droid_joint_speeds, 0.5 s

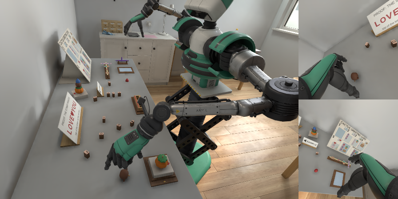R joints 79 118 -45 138 -87 73 -138, 343 -383 306, 1 0 -100, 97 -26 1, 96, tips 15 -12 123, 21 106 124, 4 106 125, -13 107 122, -28 104 102. L joints 81 83 -87 104 59 -47 45, 522 425 75, 1 -1 -100, -98 -20 -1, 71, tips 15 12 123, 15 -105 124, 6 -44 75, -10 -40 66, -21 -39 59. Torso joints 243. Base. Camera 583 775 550, -28 -80 -54, -96 26 10

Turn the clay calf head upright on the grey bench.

[0.00, 0.00, 0.00, 0.00, 0.00, 0.00, 0.00, 0.00, 0.000, 0.000, 0.000, 0.000, 0.000, 0.000, 0.000, 0.000, 0.000, 0.000, 0.000, 0.000, 0.000, 0.000, 0.000, 0.00, 0.02, 0.02, -0.02, 0.14, 0.09, -0.54, 0.56, 0.000, -0.041, 0.002, 0.001, 0.043, 0.001, 0.000, 0.000, 0.000, 0.000, 0.000, 0.000, 0.000, 0.000, 0.000, 0.000, 0.000, 0.000, 0.000]
